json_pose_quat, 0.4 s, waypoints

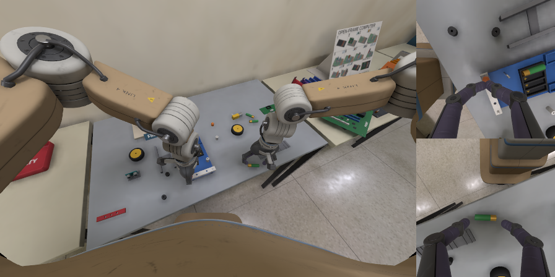R 350 -197 841, 0 0 -100, 3 100 0, 58, tips 0 -38 146, 0 37 146. L 290 67 862, 5 2 -100, 100 7 5, 0, tips 0 6 145, 0 -6 144. Base. Head 0 54. Camera 91 -1 1373, 58 0 -81, 0 -100 0
{"right": {"position": [0.350, -0.197, 0.841], "rotation": [0.002, 0.016, 1.000, 0.000], "gripper": 0.058, "thumb": [0.000, -0.038, 0.146], "index": [0.000, 0.037, 0.146]}, "left": {"position": [0.290, 0.067, 0.862], "rotation": [0.009, 0.683, 0.730, 0.024], "gripper": 0.000, "thumb": [0.000, 0.006, 0.145], "index": [0.000, -0.006, 0.144]}, "base": [0.000, 0.000, 0.000], "head": [-0.001, 0.948]}

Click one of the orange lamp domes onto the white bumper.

{"right": {"gripper": 0.059, "thumb": [0.000, -0.037, 0.146]}, "left": {"position": [0.292, 0.068, 0.847], "rotation": [0.009, 0.683, 0.730, 0.025], "thumb": [0.000, -0.010, 0.138], "index": [0.000, 0.015, 0.135]}, "head": [0.001, 0.948]}
